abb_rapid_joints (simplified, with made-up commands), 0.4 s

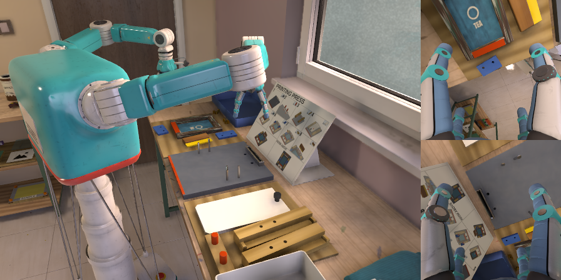R joints 93 58 -84 86 103 -86 -44, 519 -257 259, 0 0 -100, 0 100 0, 126, tips 0 -73 123, 72 0 123, 0 72 123, -72 0 123. L joints 88 57 -77 100 -82 86 -29, 469 209 236, 0 0 -100, 0 -100 0, 126, tips 0 73 123, 73 0 123, 0 -73 123, -73 0 123. Torso joints 463. Base. Camera -227 -987 703, 54 70 -48, 78 -62 -3
T_ROB_R: MoveAbsJ [93.4,58.0,-83.5,86.1,103.2,-85.7,-43.8], v10, fine, tool0;
T_ROB_R: g_MoveTo 126.1;
T_ROB_R: Set_thumb [0.0,-72.6,123.2];
T_ROB_R: Set_index [72.4,0.0,123.3];
T_ROB_R: Set_middle [0.0,72.4,123.3];
T_ROB_R: Set_ring [-72.4,0.0,123.3];
T_ROB_L: MoveAbsJ [88.1,56.7,-77.2,99.6,-81.9,86.3,-29.3], v10, fine, tool0;
T_ROB_L: g_MoveTo 126.1;
T_ROB_L: Set_thumb [0.0,72.7,123.1];
T_ROB_L: Set_index [72.8,0.0,123.1];
T_ROB_L: Set_middle [0.0,-72.8,123.1];
T_ROB_L: Set_ring [-72.8,0.0,123.1];
Set_torso [463.5];
Set_base [0.0,0.0,0.0];

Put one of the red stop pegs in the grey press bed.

T_ROB_R: MoveAbsJ [93.5,57.9,-83.5,86.2,103.2,-85.8,-43.6], v150, fine, tool0;
T_ROB_L: MoveAbsJ [88.0,56.9,-77.1,99.8,-81.9,86.2,-29.3], v150, fine, tool0;
Set_base [2.8,4.6,-5.6];
